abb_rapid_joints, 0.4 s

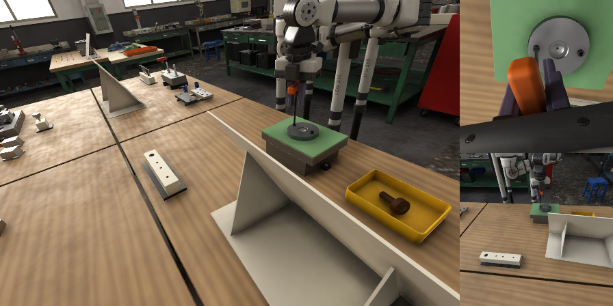R joints -104 101 72 128 -110 -96 -39, 523 219 168, 0 0 -100, -21 98 0, 17. Torso joints 628. Base. Camera 1045 574 429, -49 -66 -56, -75 65 -11
MoveAbsJ [-103.9,101.2,72.5,127.6,-109.5,-96.5,-38.6], vmax, fine, tool0;
g_MoveTo 16.9;
Set_torso [627.6];
Set_base [0.0,0.0,0.0];

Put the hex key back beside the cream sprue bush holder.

MoveAbsJ [-100.5,103.9,70.9,124.3,-112.0,-97.0,-39.3], vmax, fine, tool0;
g_MoveTo 0.0;
Set_base [-0.1,0.1,0.0];
